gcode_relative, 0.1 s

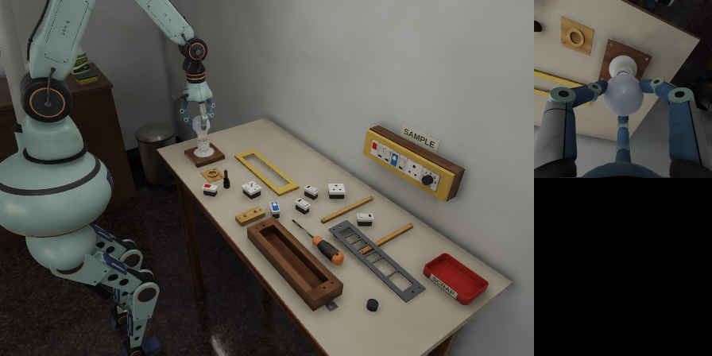R 399 -29 939, 0 0 -100, 17 98 1, 49, tips 0 -32 145, 29 17 146, -28 17 146. Base. Camera -70 -1150 1529, 45 69 -57, 83 -55 0

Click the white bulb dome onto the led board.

G91 G1 X0.2 Y-0.1 Z-2.6 A0.0 B0.0 C0.0 S34.4
